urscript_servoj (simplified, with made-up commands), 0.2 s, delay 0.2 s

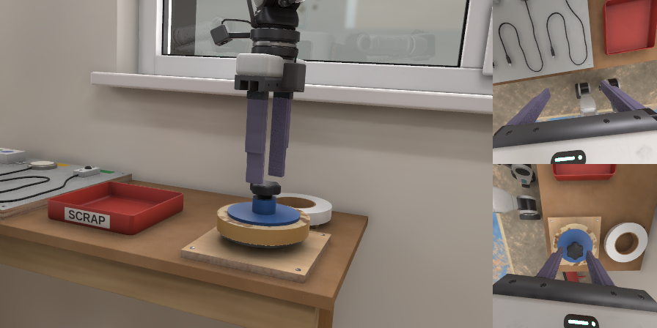R joints 103 59 -103 100 -84 86 139, 466 -316 121, 0 0 -100, 99 -15 0, 57. L joints 93 51 -76 127 -79 101 -102, 341 185 181, 0 0 -100, 0 -100 0, 128. Torso joints 318. Base. Camera -161 -528 253, 92 36 -18, 37 -93 6
right: servoj([1.7896, 1.0218, -1.8032, 1.7467, -1.4690, 1.5078, 2.4319])
right: rq_move(141)
left: servoj([1.6180, 0.8826, -1.3350, 2.2240, -1.3797, 1.7674, -1.7780])
left: rq_move(0)
set_torso([0.318])
set_base([0.000, 0.000, 0.0000])

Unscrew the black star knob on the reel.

right: servoj([1.7462, 1.0197, -1.8178, 1.7467, -1.5000, 1.4600, 2.5341])
